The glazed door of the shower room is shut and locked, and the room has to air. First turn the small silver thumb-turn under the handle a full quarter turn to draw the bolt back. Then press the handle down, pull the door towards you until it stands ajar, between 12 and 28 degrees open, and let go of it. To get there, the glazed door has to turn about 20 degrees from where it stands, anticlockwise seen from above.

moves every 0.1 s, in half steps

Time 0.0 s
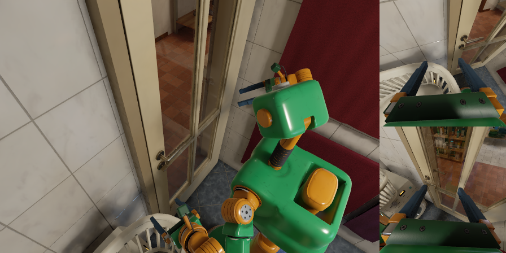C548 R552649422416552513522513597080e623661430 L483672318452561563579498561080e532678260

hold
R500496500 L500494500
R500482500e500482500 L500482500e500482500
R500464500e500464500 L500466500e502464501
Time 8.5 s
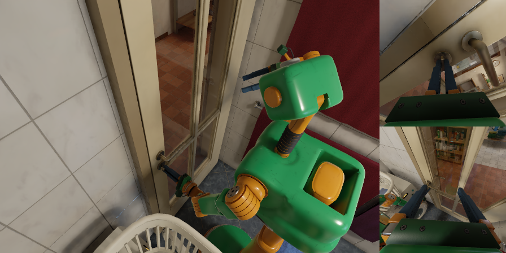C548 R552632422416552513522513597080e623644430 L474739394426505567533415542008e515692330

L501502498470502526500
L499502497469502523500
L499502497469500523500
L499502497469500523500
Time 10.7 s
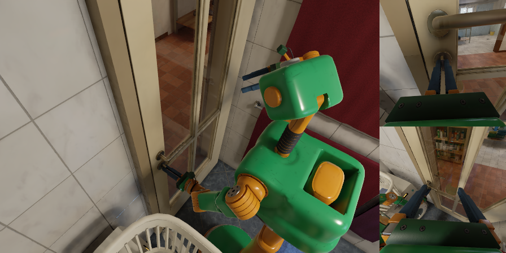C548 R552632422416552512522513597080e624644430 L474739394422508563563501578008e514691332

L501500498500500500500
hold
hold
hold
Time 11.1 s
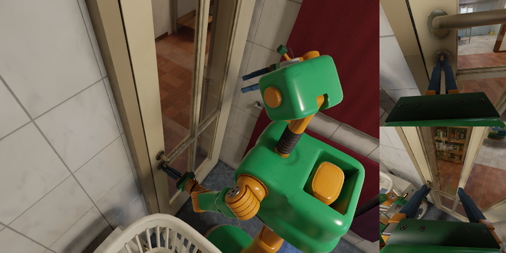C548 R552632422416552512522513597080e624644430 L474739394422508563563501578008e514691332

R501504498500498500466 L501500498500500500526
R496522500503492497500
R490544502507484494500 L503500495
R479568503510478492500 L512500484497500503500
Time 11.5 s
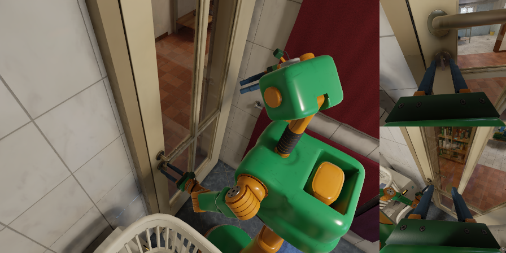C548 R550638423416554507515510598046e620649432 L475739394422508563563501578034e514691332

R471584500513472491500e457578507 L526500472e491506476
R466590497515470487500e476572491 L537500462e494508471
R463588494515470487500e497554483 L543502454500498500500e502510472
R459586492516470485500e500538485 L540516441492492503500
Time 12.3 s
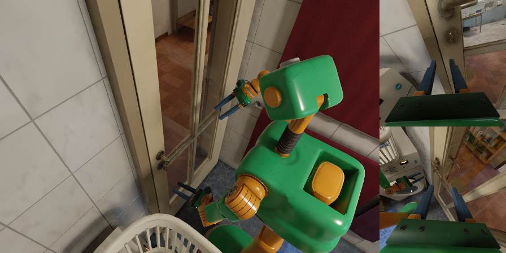C548 R533672421428568486474492596046e611668430 L489747373416512553554516582034e521696322

R440576483518474484500e443510513 L534528417486486507500
R437570480518474484500 L532520416488490508500
R435568479518474484500 L530516415488492508500
R436564477516474483500 L528510411488492508500
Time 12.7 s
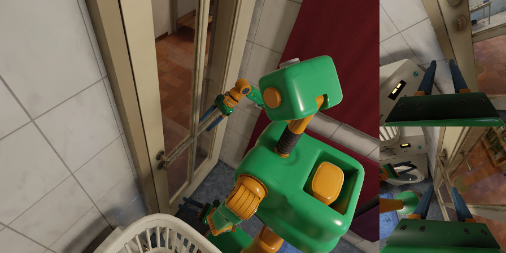C548 R518689416442579481452485586046e596671432 L496752354412513545547528584034e529699316

R438560476516474483500 L524506414490492508500
R438556476516474483500 L519504425492494507500
R438554476518474484500 L515504443495494506500
R441550475518476484500 L508502468
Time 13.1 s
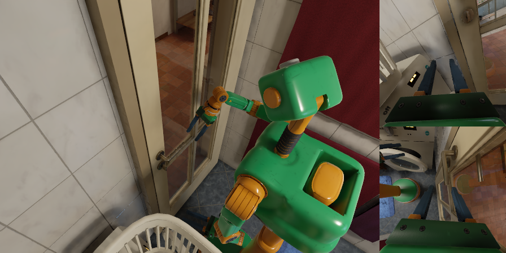C548 R505701411457588480433483573046e578672429 L500753340410511541542534584034e535700310

R445546477516476483500 L503500488
R454536481515480487500
R466524487511486490500
R484512492506494496500
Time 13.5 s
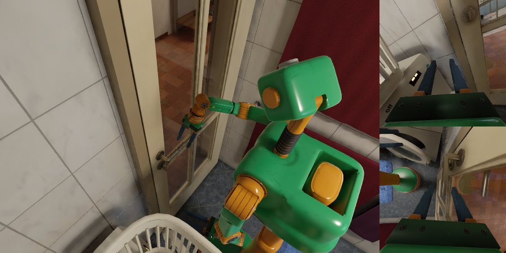C548 R496708407469593483422485561046e564669423 L500753340409511540542534584034e536700310

hold
hold
hold
hold
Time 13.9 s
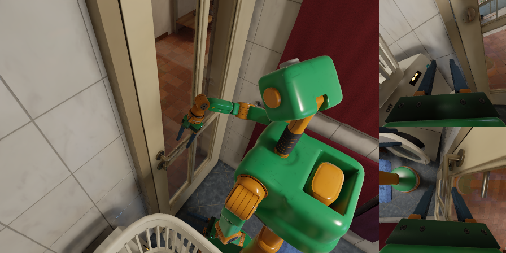C548 R496708407468593484423484561046e563669423 L500753340409511540542534584034e536700310

hold
L500500500
hold
L502500501
hold
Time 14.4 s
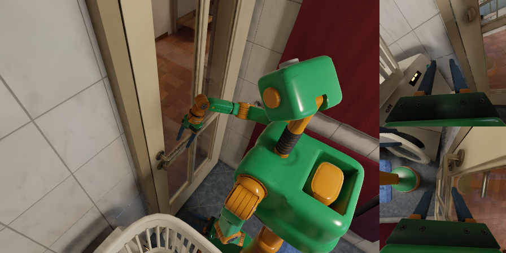C548 R495708407468593484423484562046e563669423 L500753340409511540542534584034e536700310

hold
hold
R493520497505500498497
R483542494509500495500
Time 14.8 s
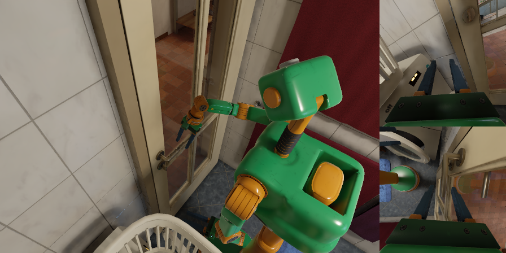C548 R494711407469594486423484561043e562669422 L500753340409511540542534584034e536700310

R476558491508500497496
R476562491507500499495
R484552492
R489538495
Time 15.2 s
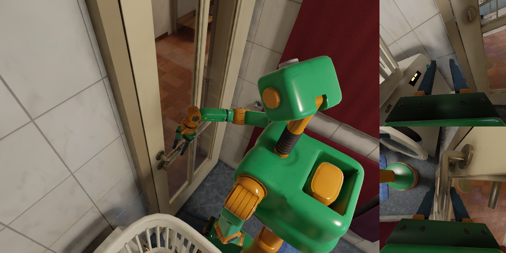C548 R490723405471595489422483560038e558671417 L500753340409511540542534584034e536700310

R496520498 L503500499
hold
hold
R501500498500500500462
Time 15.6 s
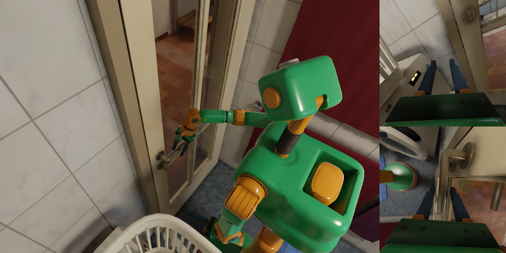C548 R489724405470595489422482560038e558672416 L500753340409511541542534584034e536700310

R501500498
hold
hold
R501500498499500502500
R499506497490500508500
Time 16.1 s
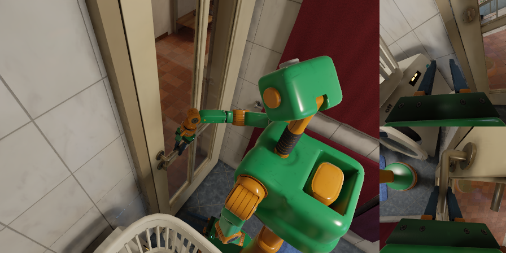C548 R489724405470595489422483560019e558672416 L500753340409511541542534584034e536700310

R496514494482500516500
R495520491475500521500
R493522490472500522500
R492522490472500522500
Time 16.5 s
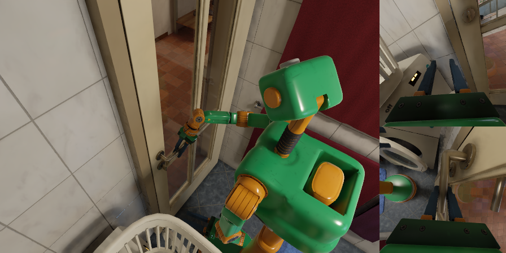C548 R488728403458587473424483562019e564677418 L500753340409511541542534584034e536700310

R492522490472502522500
R490522489472502522500
R488522488473502521500
R488520488473502521500
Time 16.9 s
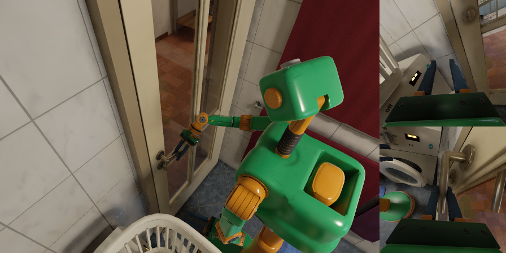C548 R487732401445571455426484565019e568682416 L500753340409511541542534584034e536700310

R489520486474502519500
R498516486483502512500
R511512485494500504500
R532510478499496497500
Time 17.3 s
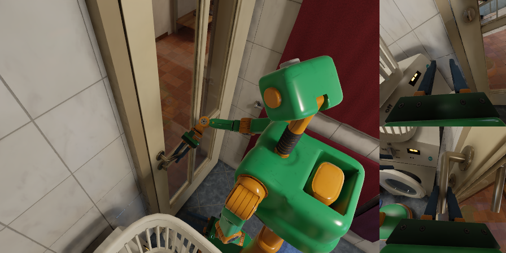C548 R486733399439558447427485567019e569684414 L500753340409511541542534584034e536700311

R549510470502492496500
R568508463503488493500e556522502
R578506461509486491500
R584504466516486485500
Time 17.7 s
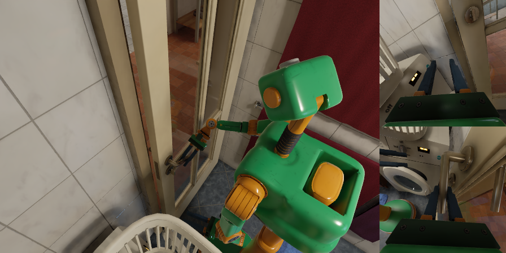C548 R498733393444562445423484561019e581688415 L500753340409510541542534584034e537700311

R582500474522486481500
R580498480524486480500
R579496481524486480500
R578494483526486481500
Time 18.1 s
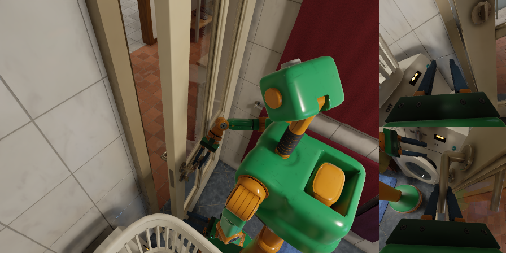C548 R514730389455576453416482551019e592686420 L500753340409510541542534584034e537700311

R580492484528486482500
R582492485528486482500
R581492487528486482500
R571492489526488486500
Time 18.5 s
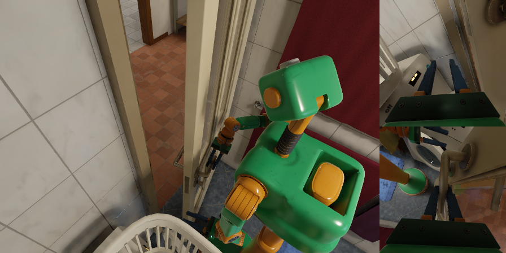C548 R530726386468589467410482539019e596683423 L500753340409511541542534584034e537700311

R559492492521490488500e503500499
R542496495515492491500
R526498497512496492500
R511502501
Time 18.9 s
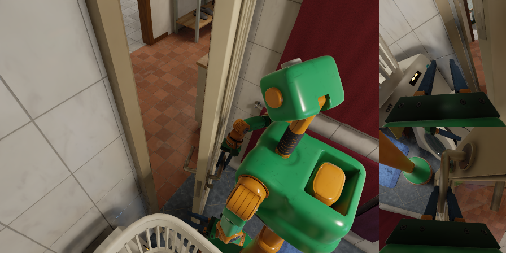C548 R540724385474594477407482532019e597683423 L501753340409510541542534584034e537700311

R502504501
R497504501501500498500
hold
R500500500500500500500
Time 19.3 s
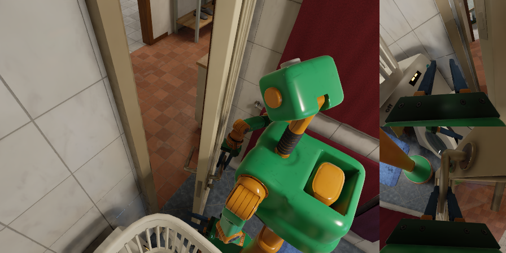C548 R540724385474594477407482532019e597683423 L500753340409511540542534584034e537700311

hold
hold
hold
R501502498500500500527
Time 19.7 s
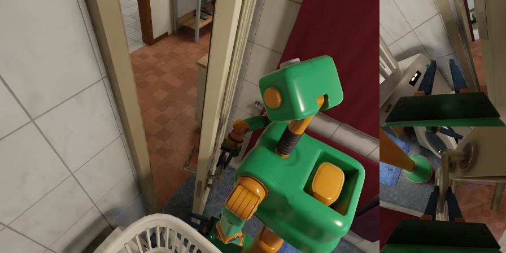C548 R540724385474594478407482532021e597683424 L500753340409511540542534584034e537700311

hold
hold
hold
R502498501
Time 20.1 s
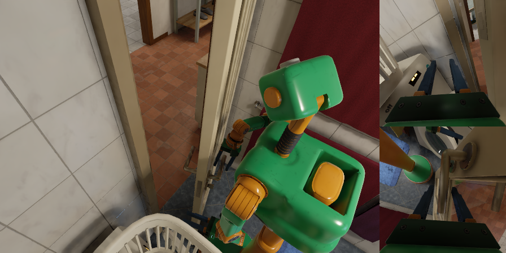C548 R540724385475594478407482532046e597683423 L500753340409511541542534584034e537700311

R508494512
R513488528499500497500
R523482550498500495500
R532478570496500494500
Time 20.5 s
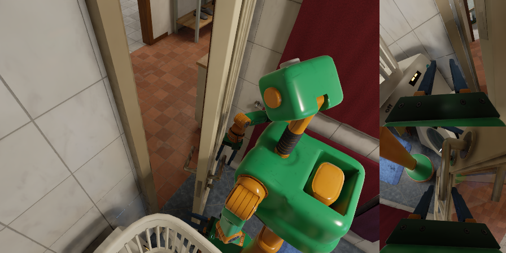C548 R543721393477594477406485532046e601678427 L500753340409511541542534584034e537700311

R541478578494500493500
R547480579493500490500
R556484574493500486500
R562484566491500485500
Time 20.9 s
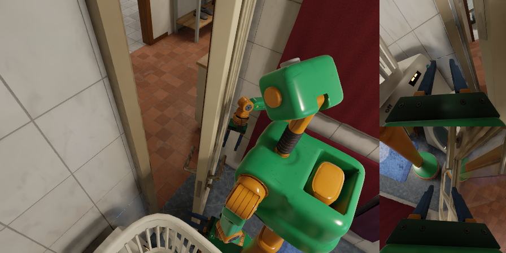C548 R554718409484594471406494532046e612665431 L500753340409511541542534584034e537700311

R560486552493500486500
R550490534494500489500
R534494518
hold
